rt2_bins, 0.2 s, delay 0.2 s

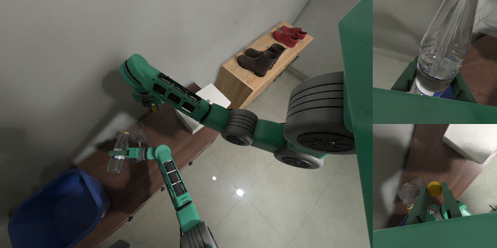R 460 -281 282, 0 0 -100, -98 -19 0, 30. L 595 -14 182, 94 34 -1, 1 -4 -100, 60. Base. Camera 218 -53 827, 12 -34 -93, -95 -33 0

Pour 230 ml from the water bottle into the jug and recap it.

0 128 128 128 128 128 128 200 128 128 132 138 130 128 118 128 128 128
